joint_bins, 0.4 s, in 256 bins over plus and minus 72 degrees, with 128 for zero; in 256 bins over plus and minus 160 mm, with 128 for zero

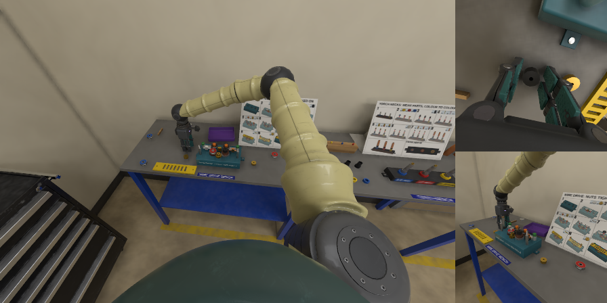R joints 101 39 56 85 -78 -65 -6, 842 -264 27, -1 0 -100, -73 68 1, 38. Torso joints 701. Base. Head -35 45. Camera 117 -48 702, 58 -40 -71, -57 -82 0

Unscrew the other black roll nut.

134 130 128 131 131 124 152 86 128 128 128 128 128 128
